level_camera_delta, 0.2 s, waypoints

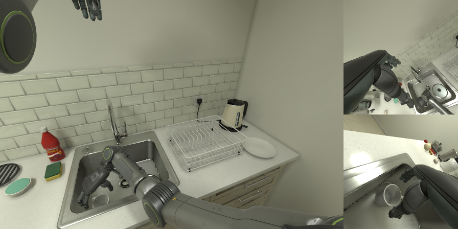R -357 704 437, -9 99 11, -74 0 -67, 101, tips 18 -4 148, 28 115 149, 8 115 149, -12 48 79, -26 47 71. L -223 -52 522, 0 100 0, 37 0 -93, 114, tips 18 13 147, 25 -124 148, 5 -124 149, -15 -125 145, -33 -123 122. Camera 842, 0 49 87, 100 0 0

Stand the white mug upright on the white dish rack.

R500511501500500500501t500501500i500500500m500500500r500500500l500500501 L500500500500500500500
